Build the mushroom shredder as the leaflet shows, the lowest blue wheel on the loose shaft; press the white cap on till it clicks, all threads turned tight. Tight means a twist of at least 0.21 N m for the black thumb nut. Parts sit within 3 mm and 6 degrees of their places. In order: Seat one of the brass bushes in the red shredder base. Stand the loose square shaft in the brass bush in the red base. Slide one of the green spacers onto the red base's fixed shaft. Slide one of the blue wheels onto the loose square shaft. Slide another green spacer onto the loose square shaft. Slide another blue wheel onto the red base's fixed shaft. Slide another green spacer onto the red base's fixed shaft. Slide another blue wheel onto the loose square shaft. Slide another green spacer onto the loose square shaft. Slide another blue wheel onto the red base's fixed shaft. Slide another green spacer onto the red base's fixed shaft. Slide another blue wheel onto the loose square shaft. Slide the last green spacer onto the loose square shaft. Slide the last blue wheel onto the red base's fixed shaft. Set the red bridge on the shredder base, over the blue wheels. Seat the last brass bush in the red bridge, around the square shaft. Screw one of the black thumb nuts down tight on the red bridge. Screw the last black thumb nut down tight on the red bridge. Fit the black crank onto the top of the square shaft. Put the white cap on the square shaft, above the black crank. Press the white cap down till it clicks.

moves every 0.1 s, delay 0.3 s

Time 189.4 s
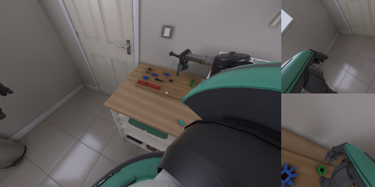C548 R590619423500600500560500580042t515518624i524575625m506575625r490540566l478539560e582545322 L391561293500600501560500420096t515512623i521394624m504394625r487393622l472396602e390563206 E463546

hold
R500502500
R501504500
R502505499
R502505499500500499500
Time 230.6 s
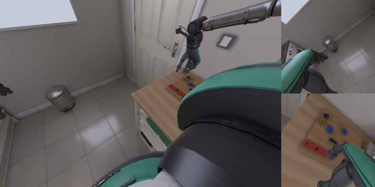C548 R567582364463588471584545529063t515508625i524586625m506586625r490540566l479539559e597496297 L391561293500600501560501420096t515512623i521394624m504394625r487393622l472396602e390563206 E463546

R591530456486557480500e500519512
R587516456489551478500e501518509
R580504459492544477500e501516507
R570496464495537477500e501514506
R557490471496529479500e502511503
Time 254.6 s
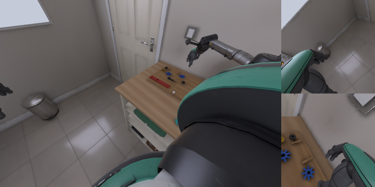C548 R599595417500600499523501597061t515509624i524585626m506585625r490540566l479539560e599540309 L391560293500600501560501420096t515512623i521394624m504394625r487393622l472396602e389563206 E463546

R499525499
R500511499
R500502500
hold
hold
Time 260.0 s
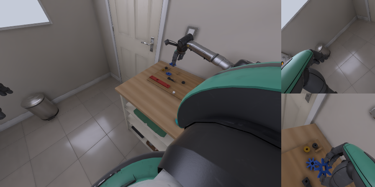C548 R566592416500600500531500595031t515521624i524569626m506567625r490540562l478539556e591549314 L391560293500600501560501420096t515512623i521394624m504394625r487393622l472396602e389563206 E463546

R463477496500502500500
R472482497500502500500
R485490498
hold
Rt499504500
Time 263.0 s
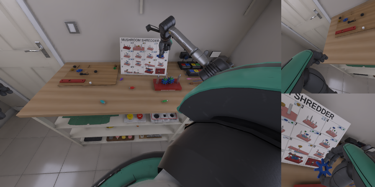C548 R540576414500600500536500593030t515522624i524568626m506566625r490540562l478539556e576553323 L391560293500600501560501420096t515512623i521394624m504394625r487393622l472396602e389563207 E463546

hold
Rt500502500i500499500m500499500
hold
Ri500499500
Rt500501500m500499500
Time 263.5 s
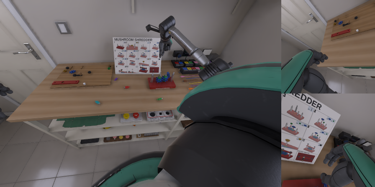C548 R540576414500600500536500593023t515527624i524564625m506566625r490540562l478539556e576553323 L391560293500600501560501420096t515512623i521394624m504394625r487393622l472396602e390563206 E463546

Rt500501500m500499500
Rm500499500
Rt500501500m500499500
hold
Rt500501500
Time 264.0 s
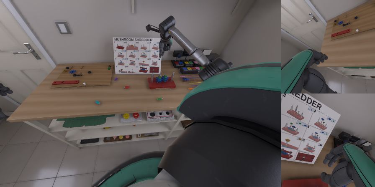C548 R540576414500600500536500593020t515529624i524563625m506564625r490540562l478539556e576553323 L391560293500600501560501420096t515512623i521394624m504394625r487393622l472396602e389563206 E463546

hold
hold
Rt500501500
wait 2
R501506491
R503514482t499498500i500501500m500501500r500501503l500500502
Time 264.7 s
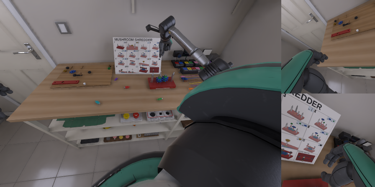C548 R540576414500600500536500593018t516530624i524563625m506563625r490540562l478539556e576553323 L391560293500600501560501420096t515512623i521394624m504394625r487393622l472396602e390563206 E463546

R504520473500501500500
R505522468501501500500r500500502
R505522466r500499501l501500501
R504521469500501500500r500499501l501500501
R502520479
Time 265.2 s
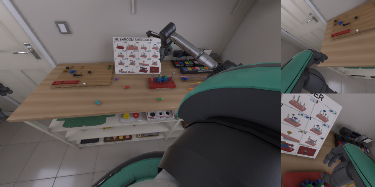C548 R541582405500600500537500593020t515529624i524564625m506564625r490541565l478539558e584552319 L391560293500600501560500420096t515512623i521394624m504394625r487393622l472396602e390563206 E463546

R500518490
R500511497
hold
R501500500
hold
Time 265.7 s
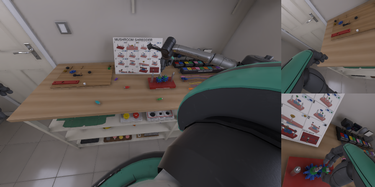C548 R542594393500600500537500593020t515529624i524564625m506564625r490540566l479539559e596543312 L391560293500600501560501420096t515512623i521394624m504394625r487393622l472396602e390563206 E463546

R500498500t500496500i500504500m500504500
R501490501500501500500t500491500i500510500m500510500
R503484503499504500500t500486500i500514500m500514500
R507487505499508500500t500484500i500516500m500516500
R509496507500511500500t500488500
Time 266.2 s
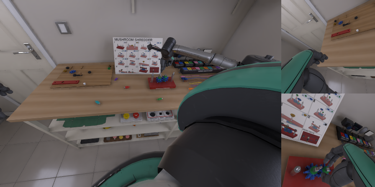C548 R542593393500600500537500593025t515527624i524567625m506567625r490540566l479539559e596543311 L391560293500600501560501420096t515512623i521394624m504394625r487393622l472396602e390563206 E463546

R509502507500511499500
R507503506500509499500
R504501503500505500500
hold
hold
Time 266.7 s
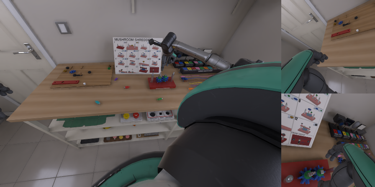C548 R546589397500600500552500585060t515509624i524584625m506584625r490540566l479539559e593547313 L391560293500600501560501420096t515512623i521394624m504394625r487393622l472396602e390563206 E463546

hold
B501499499
B505493489
B511482472
B518472456
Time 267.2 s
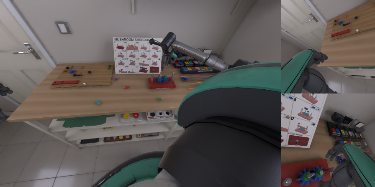C548 R547589397500600500554500584061t515508624i524584625m506584625r490540566l479539559e592548314 L391560293500600501560501420096t515512623i521394624m504394625r487393622l472396602e390563206 E463546

B521467449
B520468452
B514477464
B507490483
hold
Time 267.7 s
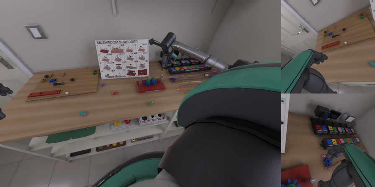C548 R547590397500600500554500584061t515508624i524584625m506584625r490540566l479539559e589548313 L391561293500600501560500420096t515512623i521394624m504394625r487393622l472396602e389563201 E463546

hold
hold
R501503503
hold
hold
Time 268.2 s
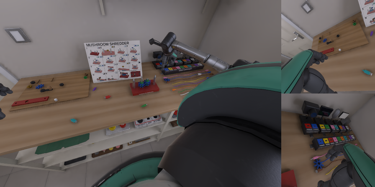C548 R547589398500600500554500584061t515508624i524584625m506585625r490540566l479539559e593548316 L391560293500600501560501420096t515512623i521394624m504394625r487393622l472396602e390563208 E463546

hold
hold
hold
R504506503500504500500
R509514507500509500500
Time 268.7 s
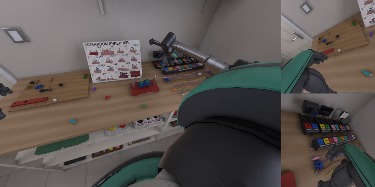C548 R547590397500600500554500584061t515508624i524584625m506585625r490540566l479539559e592548314 L391560293500600501560500420096t515512623i521394624m504394625r487393622l472396602e389563206 E463546

R511520509499513500500
R513522510500516500500
R513523510500517499500
R514522510500517499500
R514520511500517500500e484507508
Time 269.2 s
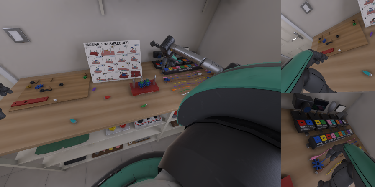C548 R550596400500600499566501575061t515508624i524584625m506585625r490540566l479539559e589552315 L391560293500600501560501420096t515512623i521394624m504394625r487393622l472396602e389563206 E463546

R514520511500517500500e485502509
R514522510500516499500e484501509
R512525508500514499500e483502510
R508524506501510499500
R503522503
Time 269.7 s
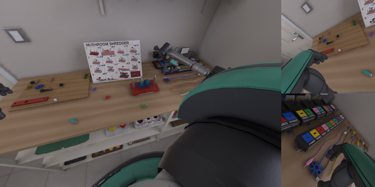C548 R559608406499600499587501550061t515508624i524584625m506585625r490540566l479539559e580558319 L391560293500600501560501420096t515512623i521394624m504394625r487393622l472396602e390563206 E463546

R501513500500501500500
R501504499
hold
hold
R500500501499499499500
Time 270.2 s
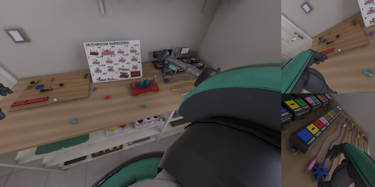C548 R562618408500600500592500539061t515508624i524584625m506585625r490540566l479539559e574560321 L391560293500600501560500420096t515512623i521394624m504394625r487393622l472396602e390563206 E463546

R500501501497497499500
R500501501495497499500
R500501501495497498500
R500501501496497498500e494495505
R500501500496497499500
R501500501495497499500
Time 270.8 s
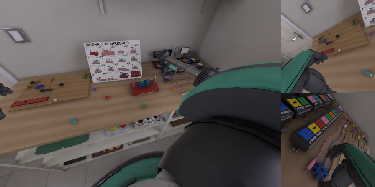C548 R562619408501600495591501542061t515508624i524584625m506585625r490540566l479539559e572560322 L391560293500600501560501420096t515512623i521394624m504394625r487393622l472396602e390563206 E463546

R500501501495497499500
R500501501496497498500
R501502500496497498500
R501502500495497499500
R500501501495498499500
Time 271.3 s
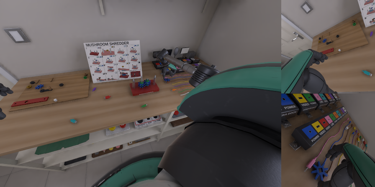C548 R562619409504599487588502547061t515508624i524584625m506585625r490540566l479539559e569559324 L391561293500600501560501420096t515512623i521394624m504394625r487393622l472396602e389563206 E463546

R501502501496498499500e493496504
R501503500497497499500
R501505499498498499500
R500507498
hold
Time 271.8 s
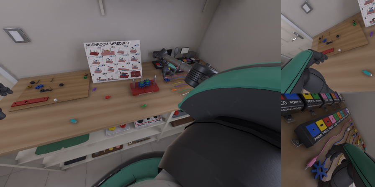C548 R563621409508597478586504551061t515508624i524584625m506585625r490540566l479539559e564558326 L391560293500600501560501420096t515512623i521394624m504394625r487393622l472396602e390563206 E463546

hold
hold
R501501500
R501503499
R500504498
R501504499
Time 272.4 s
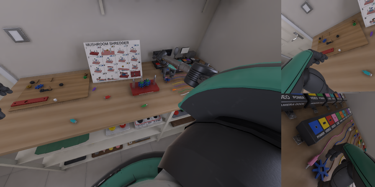C548 R563623408509597477585504552061t515508624i524584625m506585625r490540566l479539559e564558326 L391560293500600501560501420096t515512623i521394624m504394625r487393622l472396602e390563206 E463546

R501504499499501501500
R500504499
R500503499500500500500
hold
hold
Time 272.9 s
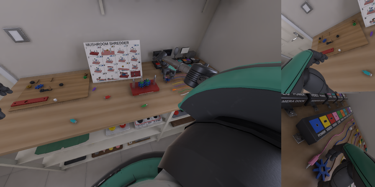C548 R564625408509597476586505551061t515508624i524584625m506585625r490540566l479539559e563559326 L391560293500600501560501420096t515512623i521394624m504394625r487393622l472396602e389563206 E463546

hold
R500501500t500507500i500494500m500495500
Rt500512500i500488500m500489500
Rt500513500i500487500m500488500
R500501499t500511500i500489500m500488500
Rt500509500i500490500m500490500
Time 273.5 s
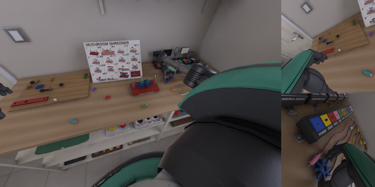C548 R564626408509597476586505551055t515512624i524582625m506582625r490540566l479539559e563559326 L391560293500600501560501420096t515512623i521394624m504394625r487393622l472396602e390563206 E463546

Rt500499500i500501500m500501500
Rr500500498l500500498
Rt501504499i499497499m500499499r500500497
R500500500l500500498
R500496501i500496500r500501498
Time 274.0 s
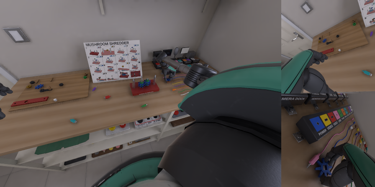C548 R564626407509597476586505551033t514522625i524571625m506569625r490540566l479539559e563559326 L391560293500600501560501420096t515512623i521394624m504394625r487393622l472396602e390563206 E463546

R499491502l500500499
R499486502503500501500
R500485501505500502500i499497500
R502486499507500503500
R502486498508500503500
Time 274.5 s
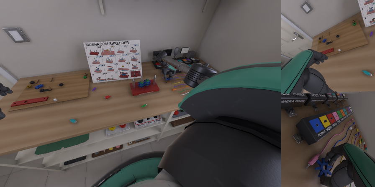C548 R563624408508597477586505552032t515523624i524570625m506568625r491541562l479539557e563558326 L391560293500600501560500420096t515512623i521394624m504394625r487393622l472396602e389563206 E463546

R502486498509500503500
R501487499509501503500
R501488499508501503500
R501488498507500503500
R501492499504500502500
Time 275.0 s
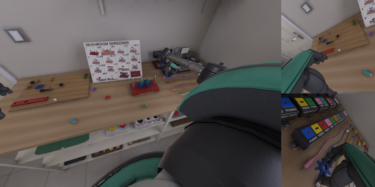C548 R564616408504600491585501552032t515522624i524570626m506568625r491541562l479539556e575555323 L391560293500600501560501420096t515512623i521394624m504394625r487393622l472396602e389563206 E463546

hold
hold
hold
hold
R496488497501498500500
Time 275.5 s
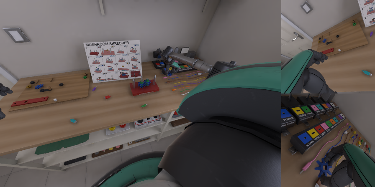C548 R564612408500600500585500552032t515522624i524570626m506568625r491541562l479539556e582552320 L391560293500600501560501420096t515512623i521394624m504394625r487393622l472396602e389563206 E463546

R490477494501495500500
R479475488500491500500
R467478483500486500500
R460480480500484500500
R459482479500483500500
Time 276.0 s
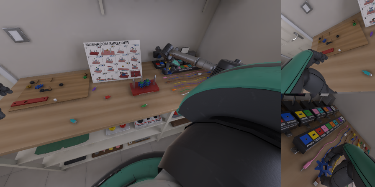C548 R560606406500600500583500556032t515522624i524570626m506568625r491541562l479539556e584550319 L391560293500600501560501420096t515512623i521394624m504394625r487393622l472396602e389563206 E463546

R459484479500482501500
R460485479500483501500
R459485479499483500500
R458485479499483500500
R458486479500483500500
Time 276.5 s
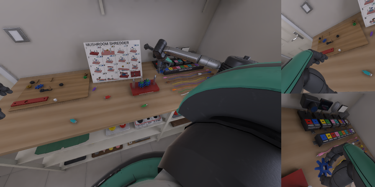C548 R539597395500600501561499579032t515522624i524570626m506568625r491541562l479539556e587546318 L391560293500600501560500420096t515512623i521394624m504394625r487393622l472396602e390563206 E463546

R459489479500482501500
R460493479500483501500
R463499481500485500500
R474508487500489500500
R485515492499494500500
